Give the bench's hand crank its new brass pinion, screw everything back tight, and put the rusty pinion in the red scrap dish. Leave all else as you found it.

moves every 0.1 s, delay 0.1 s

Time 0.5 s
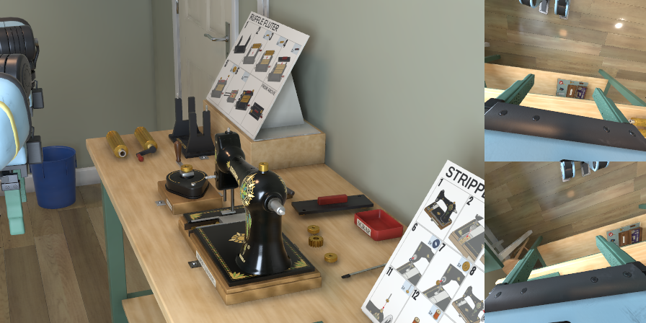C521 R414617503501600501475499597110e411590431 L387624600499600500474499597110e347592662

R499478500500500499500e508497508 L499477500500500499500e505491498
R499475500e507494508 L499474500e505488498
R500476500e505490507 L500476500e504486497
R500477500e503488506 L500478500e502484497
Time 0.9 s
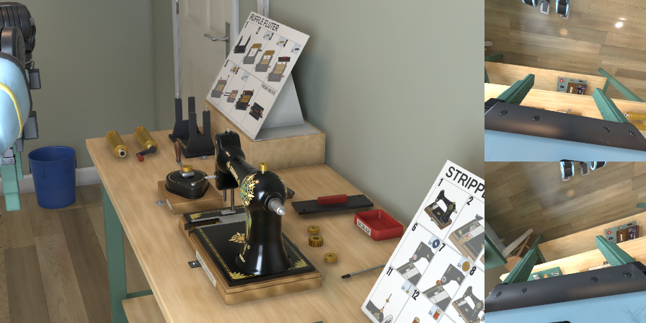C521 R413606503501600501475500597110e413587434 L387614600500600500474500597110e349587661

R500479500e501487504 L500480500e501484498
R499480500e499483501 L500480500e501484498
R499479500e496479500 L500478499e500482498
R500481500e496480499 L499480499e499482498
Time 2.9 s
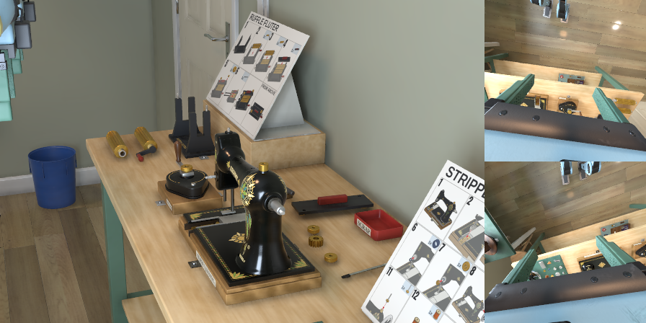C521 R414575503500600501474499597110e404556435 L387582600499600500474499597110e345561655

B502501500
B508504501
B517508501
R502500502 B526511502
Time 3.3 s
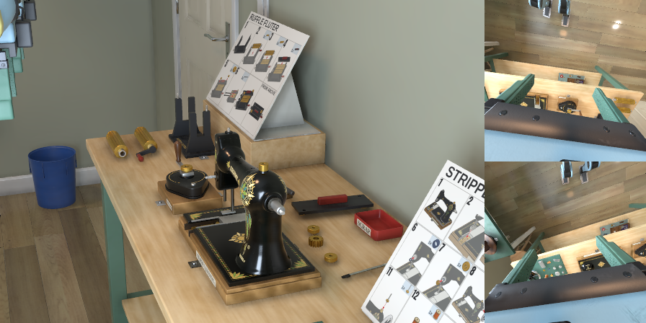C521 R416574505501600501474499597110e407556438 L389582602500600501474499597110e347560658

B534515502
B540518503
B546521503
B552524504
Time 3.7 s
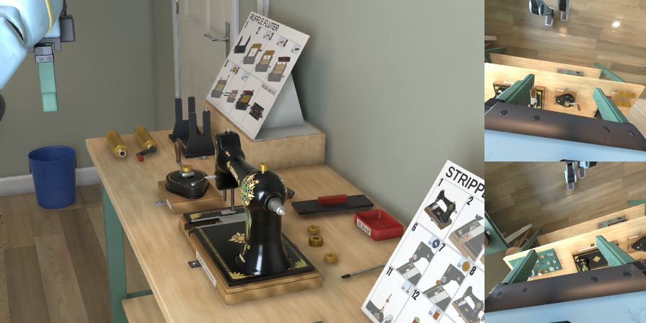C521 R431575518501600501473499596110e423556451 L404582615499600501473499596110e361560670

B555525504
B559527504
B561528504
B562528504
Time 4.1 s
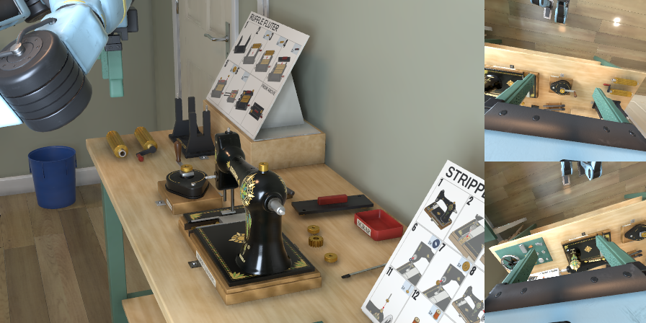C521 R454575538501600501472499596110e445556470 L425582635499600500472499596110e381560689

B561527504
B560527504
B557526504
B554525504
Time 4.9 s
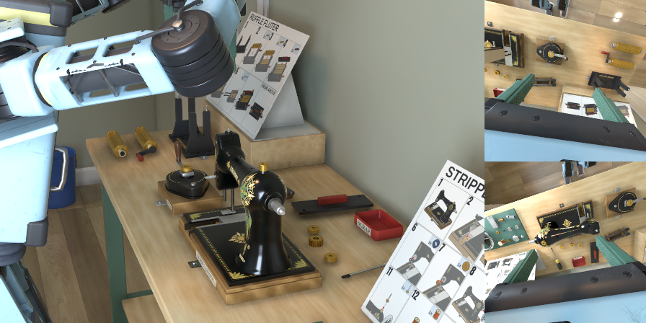C521 R493575575500600501470499595110e486556506 L462582671499600500470499595110e416560723

B521510502
B513506501
hold
hold
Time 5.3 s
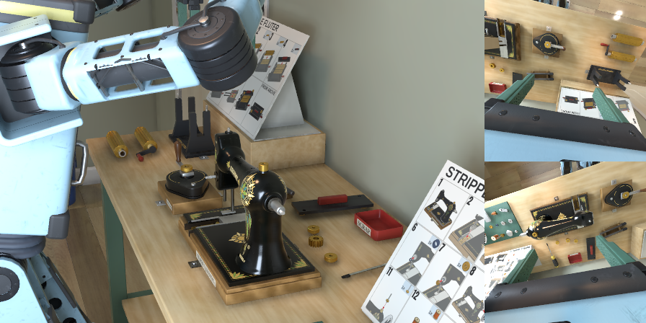C521 R498575580500600501470500595110e491556511 L467582676499600500470500595110e421560728

hold
hold
hold
hold
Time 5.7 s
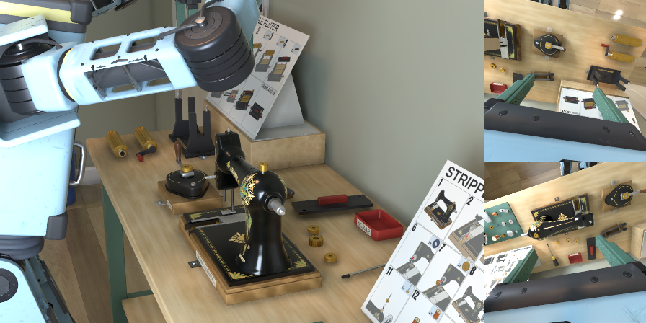C521 R497575579501600501470499595110e491556511 L466582675499600500470499595110e421560728

hold
hold
hold
L501501500
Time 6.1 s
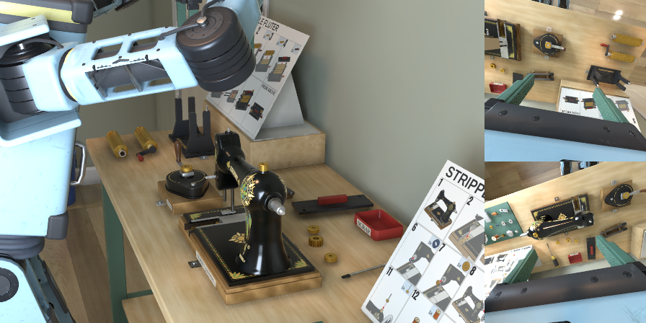C521 R497575579501600501470499595110e491556511 L466582675499600500470499595110e421560728

L503502500500501499500
L506503499500503497500
L509503498500504496500
L511504497500505495500e500499500
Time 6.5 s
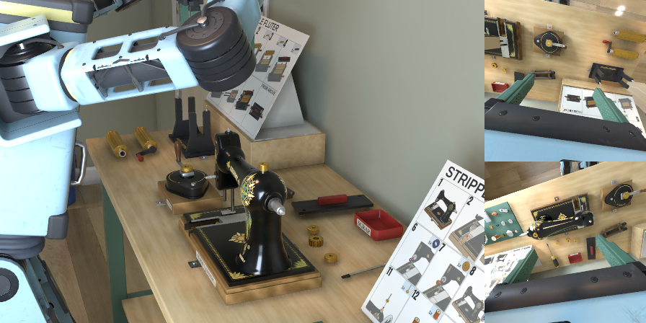C521 R497575579501600501470499595110e491556511 L468583675503600500473500596110e422561728

L514506497500506493500e498498501
L517507497500508492500e499500500
L520507496501510491500e500501500
L524508496502511489500e501501500
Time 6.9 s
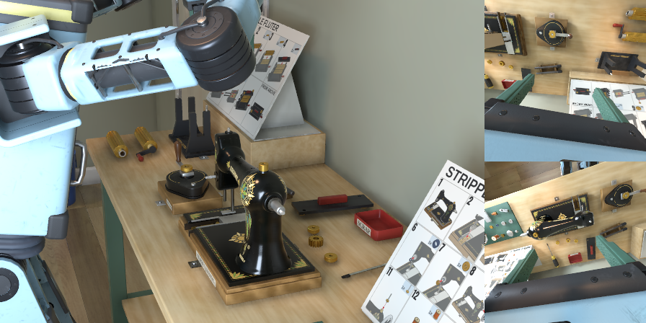C521 R497574579501600501470499595110e491555511 L476586673515599500485502599110e421561727

L526508496502513487500e500501500
R500500500 L528506495503515486500e500501500
L529505495505517485500e500501500
L531506495507518484500e501502500
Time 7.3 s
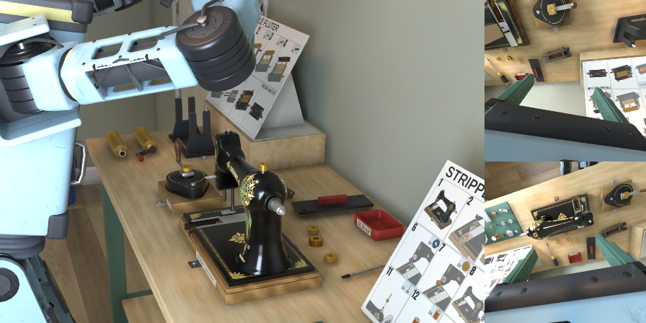C521 R497575579501600501470499595110e491555511 L488589672534594500508498600110e422561727

L532504495509520482500e500502501
L533502493511523481500e500502501
L532500492513525480500e500502500
L531498490516526479500e500502500
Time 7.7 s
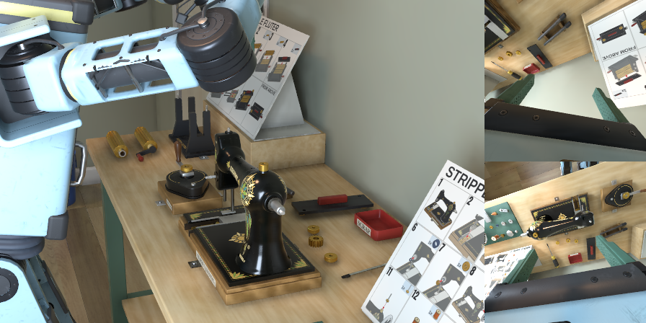C521 R497575579501600501470499595110e491556511 L503591669558581498537475589110e422562727

L529497487518527478500e500503500
L526496484521529478500e500503500
L522495481523531477500e500502500
L517495477525532476500e500503501
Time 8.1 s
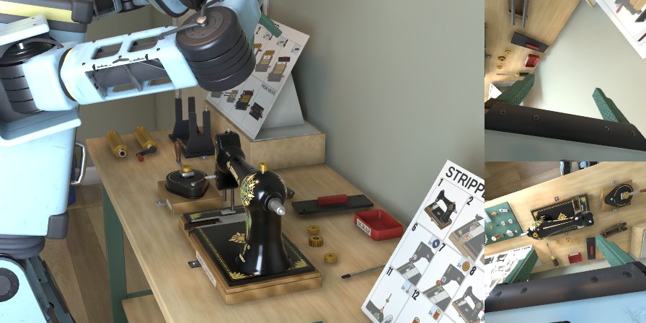C521 R497575579501600501470499595110e491555511 L515589662579560490556436553110e423563727

L511496473527532475500e500504501
L505496469529533474500e500503500
L499499466531534473500
L491503464532534473500
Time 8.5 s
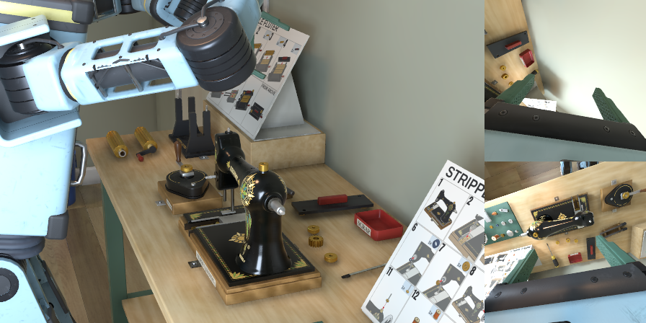C521 R497575579501600501470499595110e491556511 L518588649587537468536407491110e423564727

L484506462532535472500
L477509461532536471500
L469513461532536469500
L463514461531536467500
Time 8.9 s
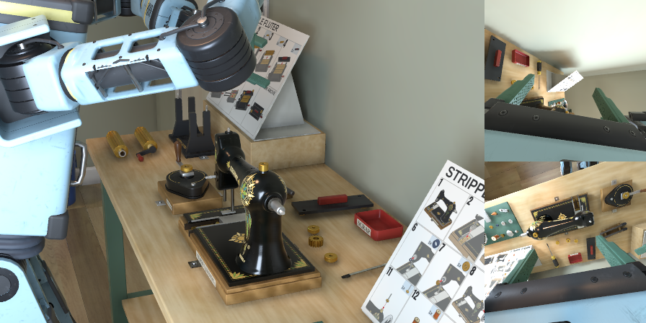C521 R497575579501600501470499595110e491556511 L509592632574524438476423441110e423565727

L458514463530538465500
L456513466529538463500
L454515470527538461500
L454517476526539460500
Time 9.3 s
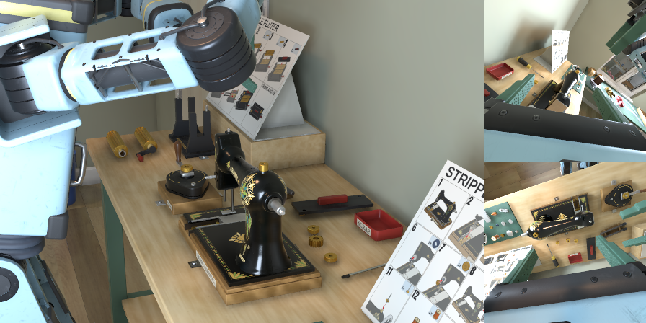C521 R497575579501600501470499595110e491556511 L490598616544526414414483452110e425565726

L456519484524539461500e506495495
L458522491523538462500
L461526497522538463500
L466530504520538465500
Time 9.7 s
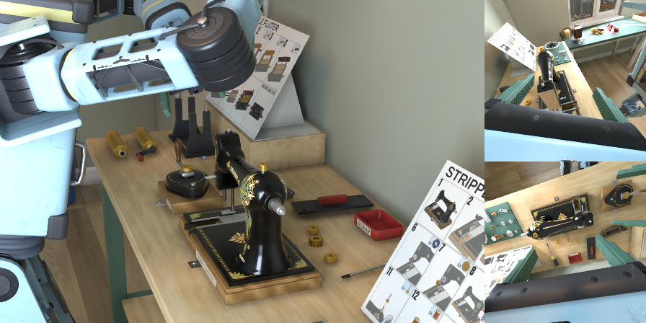C521 R497575579501600501470499595110e491556511 L471608611510544411412546513110e427562723

L471532511520538467500
L476532517519536470500
L482530522518535472500
L487529525518535475500
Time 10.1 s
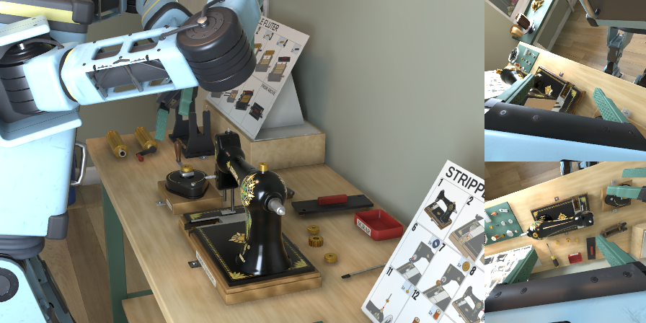C521 R497575579501600501470499595110e491556511 L460622618490569428464565567110e430561721

L492527527518534478500
L497523529517531480500
L500520529516529482500
L503517529516527484500e504496495
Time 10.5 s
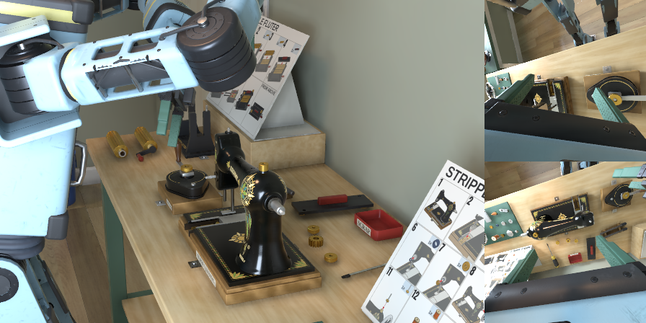C521 R497575579501600501470499595110e491556511 L457633630486589456521546586110e432558719

L506513527515525487500e504498496
L507510525514523489500e504497496
L508507524513520490500e503496495
L508505521512517492500e502497496
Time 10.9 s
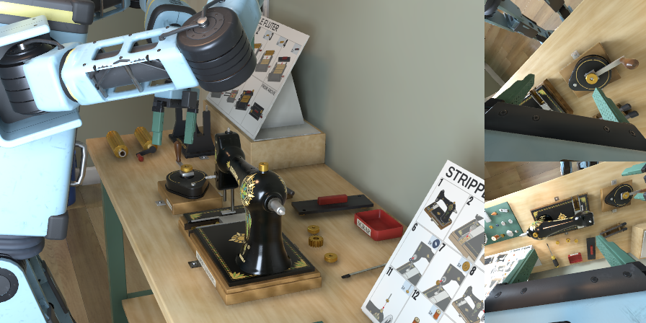C521 R497575579501600501470499595110e491556511 L460638642492598480558521579110e433557717

L508503518511515493500e502497496
L508503516509513494500e502498497
L507502513508510496500e502499499
L505500510506508497500
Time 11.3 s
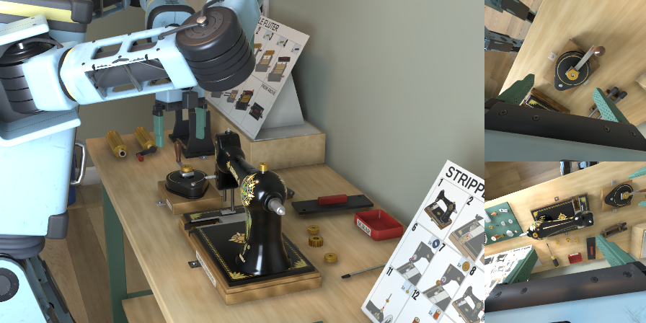C521 R497575579500600501470499595110e491556511 L463639649498600496574505567110e434556716

L504500507504505498500
L502500504503503499500
hold
hold
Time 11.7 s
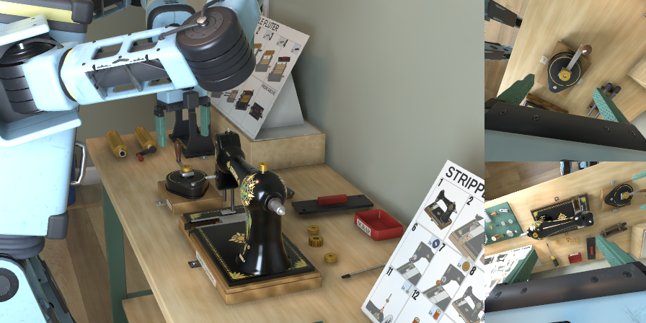C521 R497575579501600501470499595110e491556511 L464639651500600500578500563110e434555716

hold
L500507499500501500460
L500514499500503500460
L501517499499503500460
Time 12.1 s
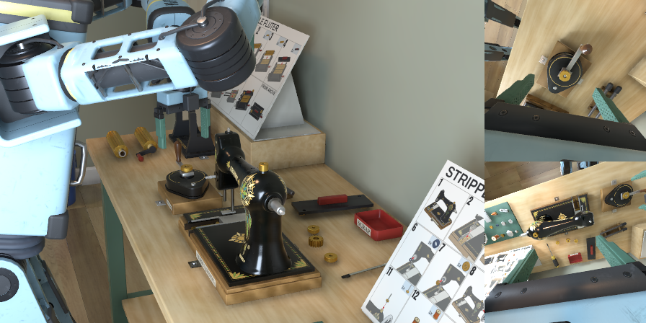C521 R497575579501600501470499595110e491556511 L464642651500600500579500561096e435557715

L502516499499503500460
L501516499500504500460
L501516499500504499473
L501517498500503500500
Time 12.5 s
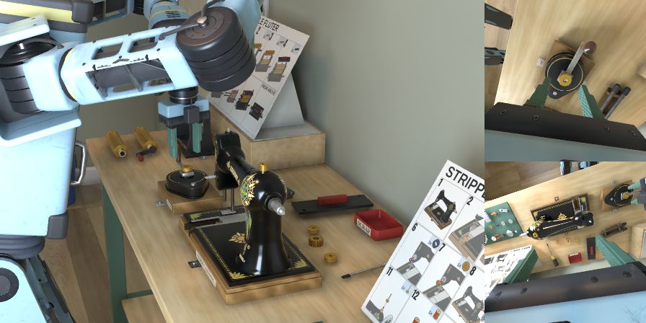C521 R497575579501600501470499595110e491556511 L465649651500600500582500557040e437562715

L501517499500503500500
L501516499500504500500
L501514499500503500500
L500508499500502500500
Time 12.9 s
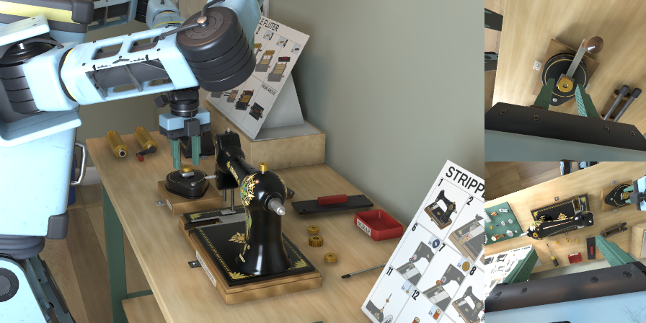C521 R497575579501600501470499595110e491556511 L465656650500600500585500553040e439566713

hold
L500500500
L500500500500500500460
hold
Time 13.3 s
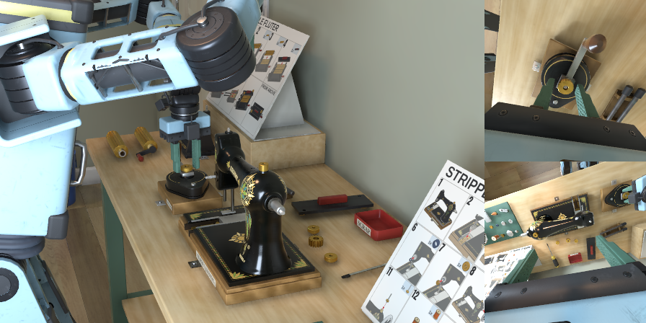C521 R497575579501600501470499595110e491556511 L465657650500600500585500552036e439567713

hold
hold
hold
hold
L500500500500477500500
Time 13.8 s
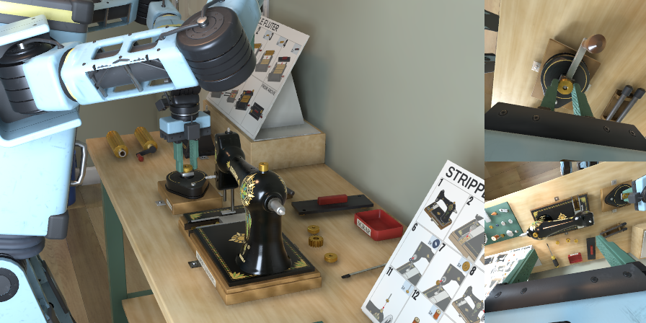C521 R497575579501600501470499595110e491556511 L465657650500600500585500552027e439567713

L500500500500454500500e500502501
L499500500500446499500
L499500500500445499500
L499500500500445500500e498505502
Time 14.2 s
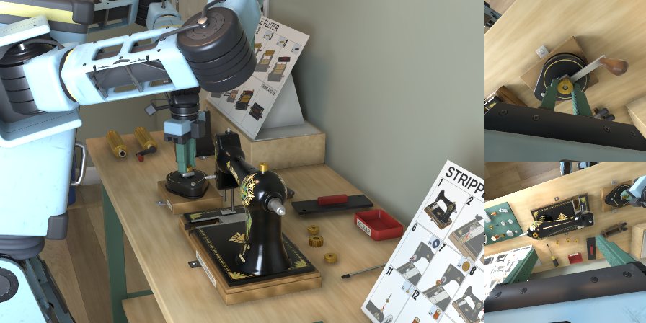C521 R498575579500600501470499595110e491556511 L466657650500600500526500597026e438569714

L499500499500446500500
L499500499500446500500
L499500499500445500500e499504502
L499500499500446499500
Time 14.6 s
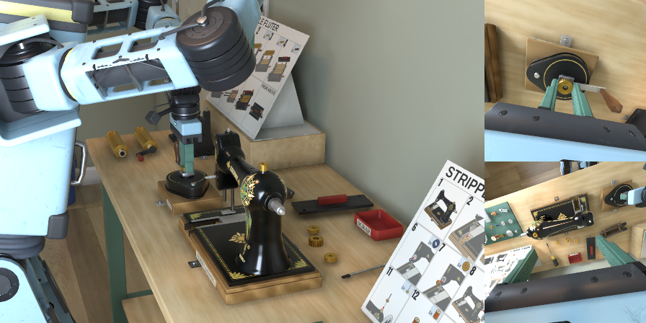C521 R497575580501600501470499595110e491556511 L466657650500600500446500584026e438571714

L499500499500446499500
L499500499499446500500e498506502
L499500499499446500500
L500500499500446499500
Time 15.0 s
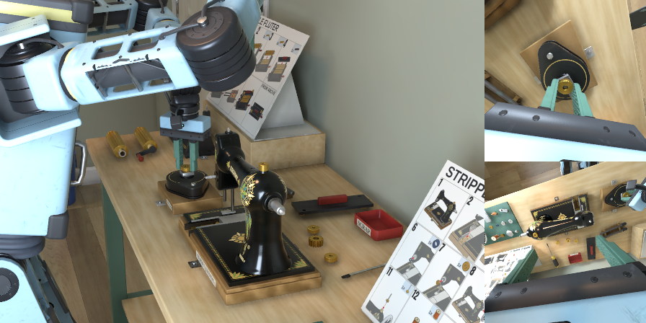C521 R497575579501600501470499595110e491555511 L465657650500600500401499517026e437573715

L500500499500445499500e499506502
L500500499499446499500
L500500499499446499500
L500500499500446499500e498506502
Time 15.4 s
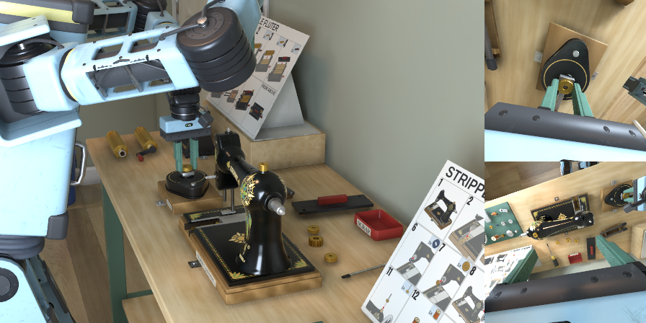C521 R497575579501600501470499595110e491556511 L465657650499600500421499438026e436576717

L500500499500446499500
L500500499500446499500
L501500499500446499500e499505501
L501500499500446499500
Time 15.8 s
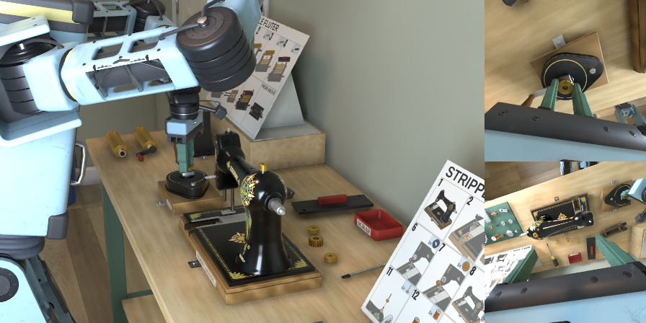C521 R497575579501600501470499595110e491556511 L465657650499600500492500400026e435579717

L501500499500446499500
L501500500500446499500e498507501
L501500500500446500500
L500500500500445500500
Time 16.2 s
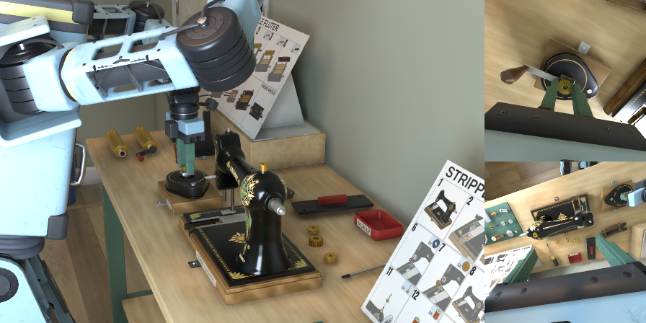C521 R497575579501600501470499595110e491556511 L465657650500600500568500427026e434582718

L500500500501445499500e498506500
L500500500501446500500
L500500500500450500510
L500500500500469500508
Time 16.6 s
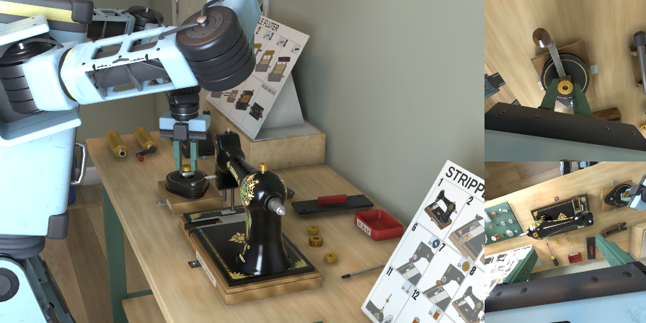C521 R497575579501600501470499595110e491555511 L465657650500600500600500499027e433586718

L500500500500489500500
hold
L500500500500504500500
L500500500500522500500e502494500
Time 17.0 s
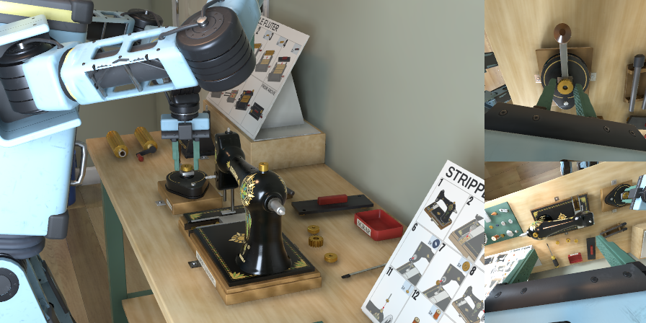C521 R497575579501600501470499595110e491555511 L465656650500600500600500506034e433586718

L500500500500542500500
L500500500500551500500
L500500500500552500500e503491499
L500500500500552500500
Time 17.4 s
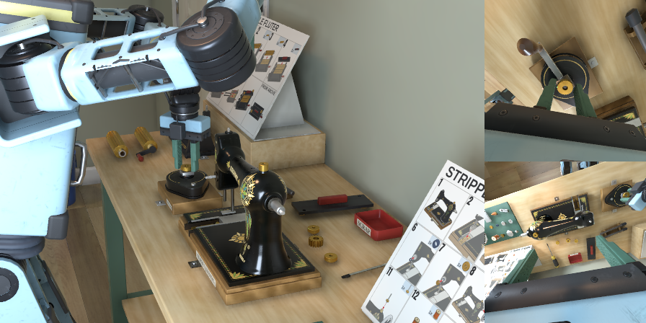C521 R497575579501600501470499595110e491556511 L465657650500600500580500440034e434583718

L500499500500552500500
L500499500500551501500
L500500500501551501500e503491497
L500501500500552500500
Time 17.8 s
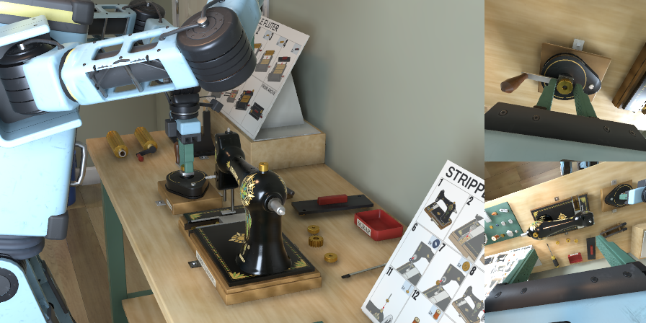C521 R497575579501600501470499595110e491556511 L465656650500600500514500401034e435580717

L500500500500552500500
L500500500500552500500e502493499
L500499500500552500500
L500500500500551500500
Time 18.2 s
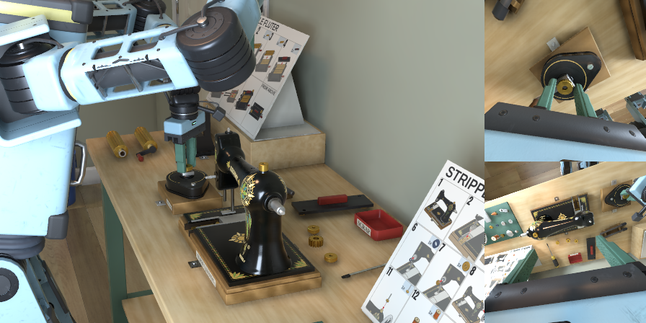C521 R497575579501600501470499595110e491556511 L465656650500600500439500421034e436577717

L500500500500551500500e502493498
L500500500500552501500
L500500500500552501500
L500500500500552500500
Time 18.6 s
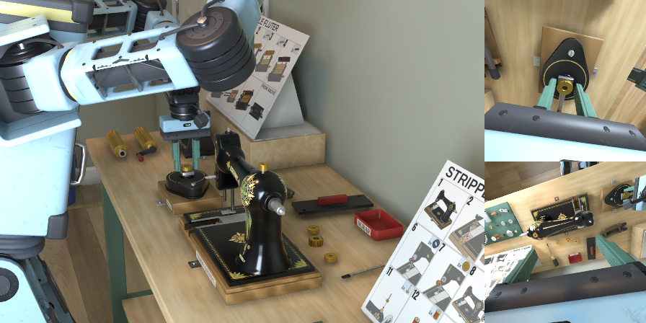C521 R497575579501600501470499595110e491556511 L465656650500600500401500488034e437574716

L500500500500551500500e502492498
L500500500500551500500
L500500500500552500500
L499500500501552501500
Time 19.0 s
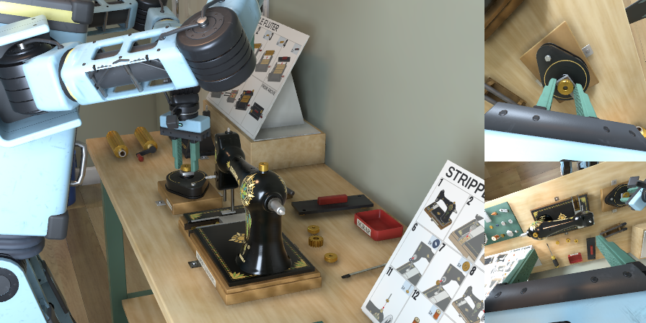C521 R497575579501600501470499595110e491556511 L465656650500600500422500562034e437572715

L500500500501552501500e503493497
L501500500500552500500
L500500500500552500500
L499500500500551501500
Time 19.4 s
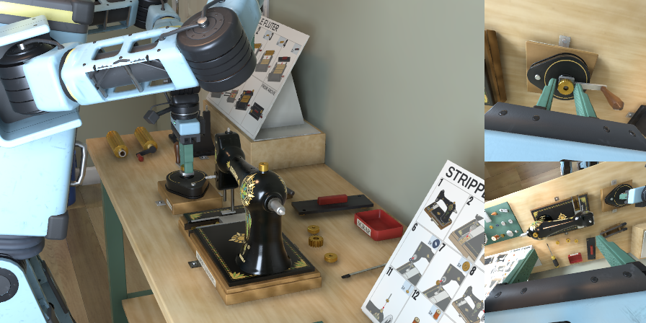C521 R497575579501600501470499595110e491556511 L465657650500600500490500599034e438569714

L500500500500548501500e502494497
L501500500500529500500
L500500500500510500500
hold
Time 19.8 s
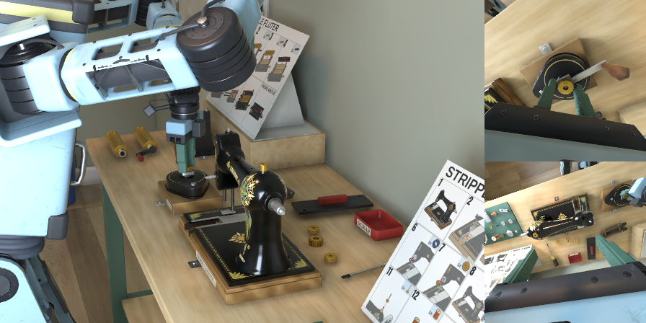C521 R497575579501600501470499595110e491556511 L465656650500600500535500594034e439568714

L500500500500500500466
hold
L500500499
hold
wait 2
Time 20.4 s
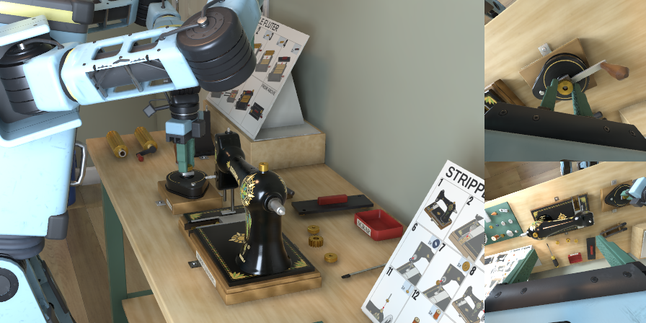C521 R497575579501600501470499595110e491556511 L465657650500600500535500594027e439568714

L500500499500478500500
L500500499500456500500
L500500499500448499500e499504502
L500500499500448499500
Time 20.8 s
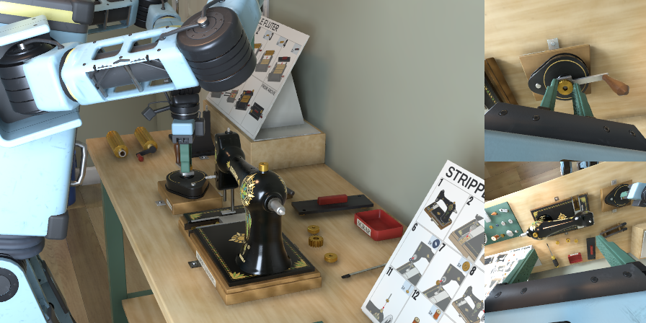C521 R497575579501600501470499595110e491556511 L465657650500600500484500599027e438569714

L500500499500448500500
L500500499499447500500e498504502
L500500499499447499500
L500500499500448499500
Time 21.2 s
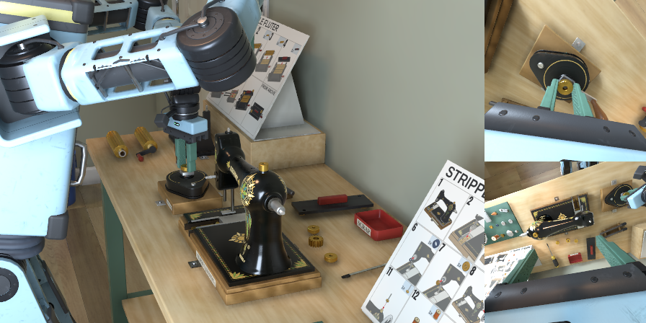C521 R497575579501600501470499595110e491555511 L465656650500600500418500557027e438571715

L500500500500448499500
L500500500499448499500e498504502
L500500500499448499500
L500500500500449499500
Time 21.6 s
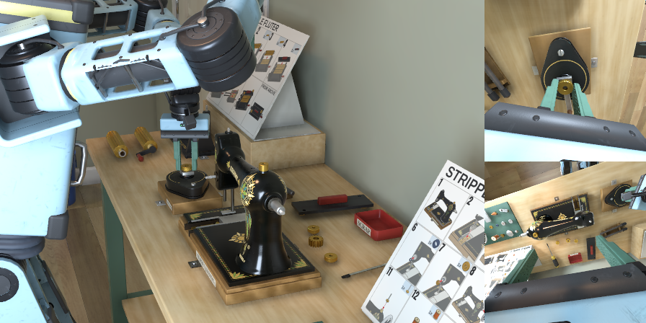C521 R497575579501600501470499595110e491556511 L465656650500600500402500481027e437574716

L500500500500449499500
L500500500500448499500e498505501
L500500500500448499500
L500500500500448500500
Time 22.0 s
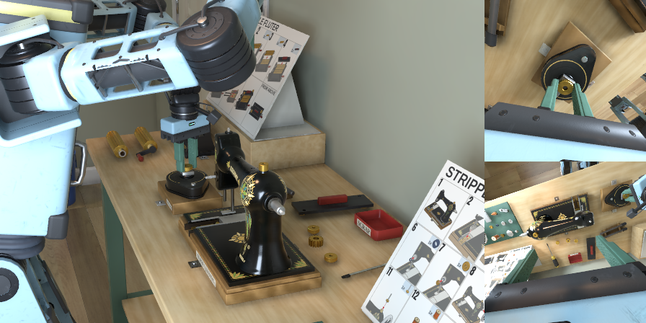C521 R497575579501600501470499595110e491555511 L465656650500600500444500417027e436577717

L500500500500448500500e500505501
L500500500500448499500
L500500500500448500500
L500500500500448500500
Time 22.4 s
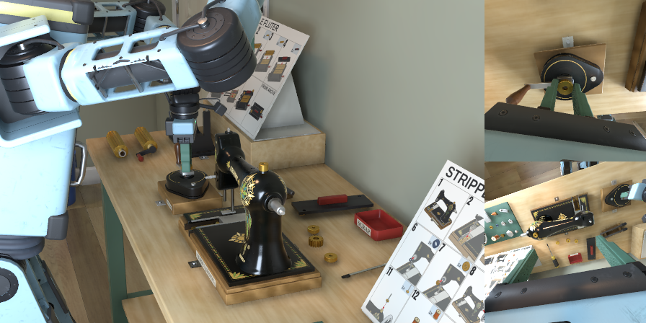C521 R497575579501600501470499595110e491556511 L465656650500600500520500402027e435580718

L500500499500448500500e499505500
L500500499500448500500
L500500499500448500500
L500500499500448500500e498506501
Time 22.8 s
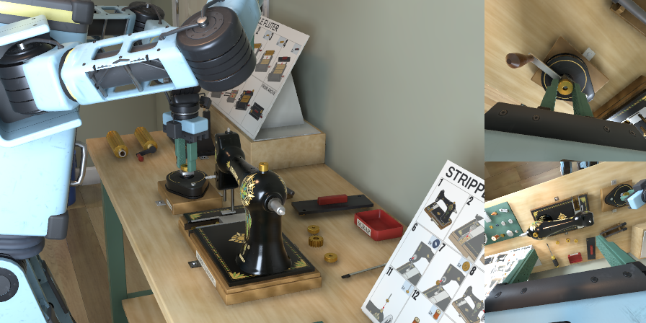C521 R497575579501600501470499595110e491556511 L465656650500600500584500446027e434583718

L500500499500449499500
L500500499500452499510
L500500499500470500507
L500500500500490500500
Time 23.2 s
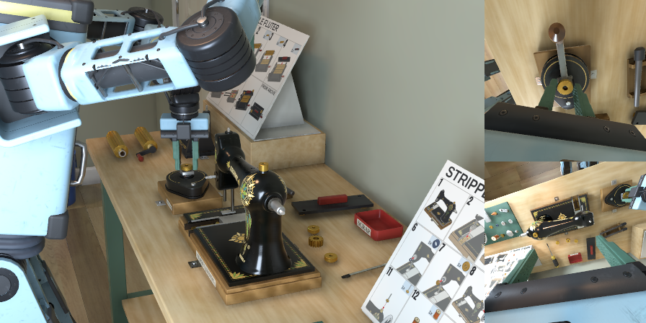C521 R497575579501600501470499595110e491556511 L465656650500600500600500507034e433586718

L500500500
L500500500500504500500
L500500500500522500500
L500500500500542500500e502491500
